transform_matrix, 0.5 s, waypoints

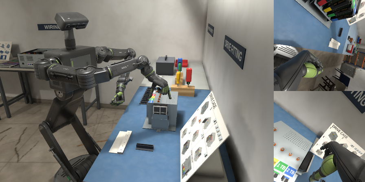R 601 101 217, -1 0 -100, 94 35 -1, 67, tips 15 -9 124, 15 102 125, 6 43 73, -10 40 63, -22 39 57. L 257 97 112, -1 -100 4, -53 5 85, 0, tips 15 -44 124, 21 -54 126, 4 -51 125, -13 -51 121, -28 -53 109. Base. Camera 1088 -865 676, -52 77 -37, 84 55 -3
right matrix: -0.346 0.938 -0.012 0.601 0.938 0.346 0.001 0.101 0.005 -0.010 -1.000 0.217; gripper: 0.067; thumb: 0.015 -0.009 0.124; index: 0.015 0.102 0.125; middle: 0.006 0.043 0.073; ring: -0.010 0.040 0.063; little: -0.022 0.039 0.057
left matrix: 0.846 -0.533 -0.015 0.257 0.012 0.046 -0.999 0.097 0.533 0.845 0.045 0.112; gripper: 0.000; thumb: 0.015 -0.044 0.124; index: 0.021 -0.054 0.126; middle: 0.004 -0.051 0.125; ring: -0.013 -0.051 0.121; little: -0.028 -0.053 0.109
base: 0.000 0.000 0.000

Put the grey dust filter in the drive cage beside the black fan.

right matrix: -0.347 0.938 -0.013 0.602 0.938 0.347 0.001 0.101 0.006 -0.012 -1.000 0.268; gripper: 0.066; middle: 0.006 0.043 0.074; ring: -0.010 0.040 0.065; little: -0.021 0.039 0.060
left matrix: 0.846 -0.533 -0.014 0.258 0.012 0.046 -0.999 0.097 0.533 0.845 0.045 0.112; thumb: 0.015 -0.048 0.123; index: 0.021 -0.051 0.125; middle: 0.004 -0.050 0.125
